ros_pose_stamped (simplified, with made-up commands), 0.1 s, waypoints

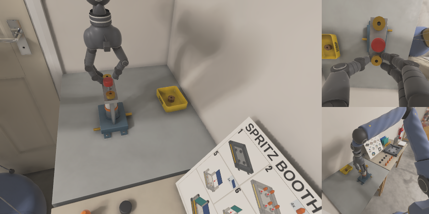R 571 -482 178, 0 -1 -100, -77 64 -1, 29, tips 0 -26 177, 15 25 178, -15 25 178. Base. Camera 168 -924 578, 65 35 -68, 54 -84 8
pose: {position: {x: 0.5711, y: -0.4816, z: 0.1783}, orientation: {x: 0.422, y: -0.907, z: 0.003, w: 0.000}}
gripper: {position: 0.0291}
thumb: {thumb_x: 0.0000, thumb_y: -0.0263, thumb_z: 0.1767}
index: {index_x: 0.0152, index_y: 0.0250, index_z: 0.1779}
middle: {middle_x: -0.0152, middle_y: 0.0255, middle_z: 0.1781}
base: {forward: 0.0000, left: 0.0000, turn_left: 0.000}

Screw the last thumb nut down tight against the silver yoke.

pose: {position: {x: 0.5726, y: -0.4877, z: 0.1783}, orientation: {x: 0.420, y: -0.907, z: -0.003, w: -0.002}}
thumb: {thumb_x: 0.0000, thumb_y: -0.0262, thumb_z: 0.1767}
index: {index_x: 0.0152, index_y: 0.0245, index_z: 0.1780}
middle: {middle_x: -0.0152, middle_y: 0.0249, middle_z: 0.1781}
base: {forward: 0.0001, left: 0.0000, turn_left: 0.001}
